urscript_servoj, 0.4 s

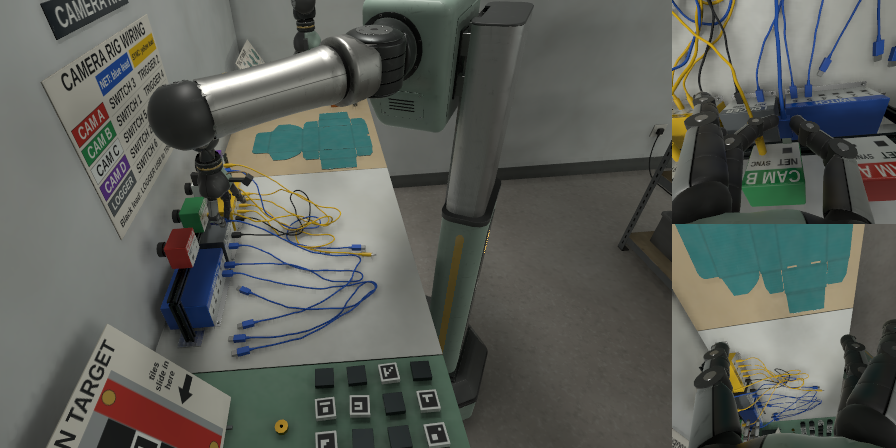R joints 124 45 -124 107 -75 20 -57, 516 -276 337, 0 1 -100, -91 -42 0, 126, tips 0 -76 145, 23 102 129, 0 74 147, -23 102 129. L joints 92 65 -107 115 -75 -6 68, 441 344 179, 1 0 -100, -32 95 0, 11, tips 0 15 144, 23 -84 143, 0 -13 146, -23 -78 145. Torso joints 812. Base. Camera -209 936 791, 38 -69 -62, -90 -44 -5
servoj([2.1727, 0.7845, -2.1675, 1.8658, -1.3045, 0.3566, -0.9996]) # right
rq_move(0) # right
set_thumb([0.000, -0.076, 0.145]) # right
set_index([0.023, 0.102, 0.129]) # right
set_middle([0.000, 0.074, 0.147]) # right
set_ring([-0.023, 0.102, 0.129]) # right
servoj([1.6088, 1.1373, -1.8738, 2.0091, -1.3091, -0.1117, 1.1785]) # left
rq_move(233) # left
set_thumb([0.000, 0.015, 0.144]) # left
set_index([0.023, -0.084, 0.143]) # left
set_middle([0.000, -0.013, 0.146]) # left
set_ring([-0.023, -0.078, 0.145]) # left
set_torso([0.812])
set_base([0.000, 0.000, 0.0000])

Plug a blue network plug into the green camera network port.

set_index([0.023, 0.103, 0.129]) # right
set_ring([-0.023, 0.103, 0.129]) # right
servoj([1.6071, 1.1343, -1.8703, 1.9729, -1.2998, -0.0968, 1.1229]) # left
rq_move(254) # left
set_thumb([0.000, 0.001, 0.139]) # left
set_index([0.023, -0.089, 0.140]) # left
set_middle([0.000, 0.008, 0.136]) # left
set_base([0.000, 0.000, 0.0002])
